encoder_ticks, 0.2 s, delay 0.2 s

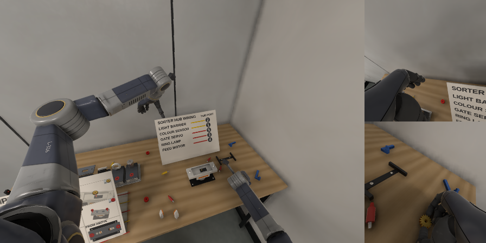R joints 25 29 -58 61 -13 -60 93, 593 -196 -4, 20 16 -97, 65 -76 0, 13, tips 17 28 106, 17 67 106, 7 44 72, -10 40 64, -21 39 57. L joints 33 99 -84 67 60 -98 101, 636 285 383, 13 -8 -99, -36 -93 3, 96, tips 15 12 123, 21 -106 124, 4 -106 125, -13 -107 122, -28 -104 102. Torso joints 700. Base. Camera 120 20 755, 77 18 -61, 22 -98 0
2333,2379,1388,2746,1903,1371,3107,13,17,28,106,17,67,106,7,44,72,-10,40,64,-21,39,57,2423,3177,1089,2811,2726,933,3202,96,15,12,123,21,-106,124,4,-106,125,-13,-107,122,-28,-104,102,700,0,0,2048

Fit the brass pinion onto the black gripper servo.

2333,2379,1388,2747,1903,1371,3108,0,18,32,105,19,62,106,7,44,67,-10,40,59,-20,39,54,2423,3177,1089,2811,2726,933,3202,96,15,12,123,21,-106,124,4,-106,125,-13,-107,122,-28,-104,102,700,0,0,2048
